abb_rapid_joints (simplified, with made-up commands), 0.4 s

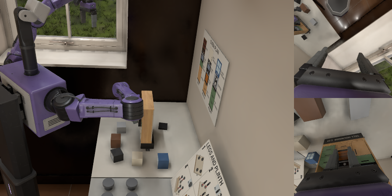R joints 105 58 64 122 -83 -98 140, 479 -265 133, 28 -27 -92, 68 73 -1, 30. L joints 153 3 18 44 45 -144 68, 526 202 565, 0 0 -100, 0 100 0, 94. Torso joints 828. Base. Camera -461 -1190 1069, 64 57 -51, 69 -72 5
T_ROB_R: MoveAbsJ [104.5,58.3,63.9,122.0,-83.3,-98.3,139.8], v10, fine, tool0;
T_ROB_R: g_MoveTo 29.8;
T_ROB_L: MoveAbsJ [152.8,3.2,18.4,43.7,44.8,-143.5,67.6], v10, fine, tool0;
T_ROB_L: g_MoveTo 94.0;
Set_torso [828.3];
Set_base [0.0,0.0,0.0];

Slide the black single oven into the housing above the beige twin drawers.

T_ROB_R: MoveAbsJ [104.3,58.9,64.0,119.4,-83.9,-96.8,136.3], v50, fine, tool0;
T_ROB_L: MoveAbsJ [152.7,3.2,18.4,43.6,44.9,-143.6,67.6], v10, fine, tool0;
Set_base [-0.1,0.0,0.0];
